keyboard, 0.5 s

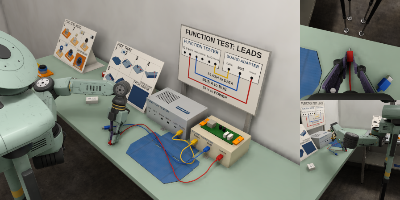R -174 884 1061, -20 93 -30, -83 0 56, 16. Base. Camera 909, 0 53 85, 100 0 0

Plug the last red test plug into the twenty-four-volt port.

> d7 r34 w5 i4 e9 l7 x16
